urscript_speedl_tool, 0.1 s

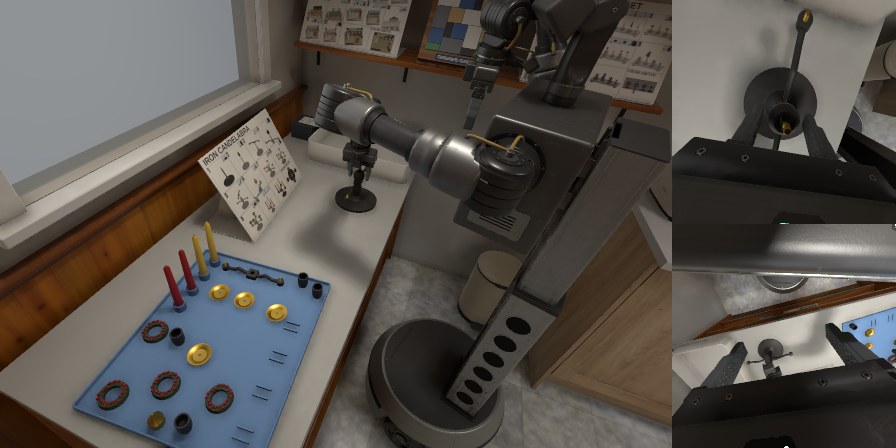R 353 304 803, 0 100 0, -38 0 -92, 110. L 134 650 1060, 10 96 25, 94 0 -35, 55. Base. Camera 766, 5 64 77, 100 -8 0

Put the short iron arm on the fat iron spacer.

speedl(in_tool([0.000, 0.000, 0.000, 0.00, 0.00, 0.00]), a=5) # right
rq_move(0) # right
speedl(in_tool([-0.034, -0.001, -0.038, 0.02, -0.01, -0.09]), a=5) # left
rq_move(129) # left
set_base([0.000, 0.000, 0.00])
